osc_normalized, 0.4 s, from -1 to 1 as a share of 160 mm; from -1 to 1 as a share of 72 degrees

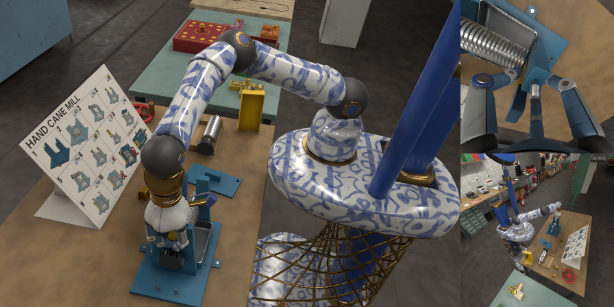R 410 418 144, -3 0 -100, 3 100 -1, 15, tips 0 -35 145, 7 -1 144, -5 0 144. Base. Camera 247 861 807, 9 -76 -65, -98 -19 8

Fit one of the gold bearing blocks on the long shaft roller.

[-0.004, -0.001, -0.070, 0.000, 0.000, 0.000, 0.81, 0.000, 0.000, 0.000, 0.000, 0.000, 0.000, 0.000, 0.000, 0.000, 0.000, 0.000, 0.000]
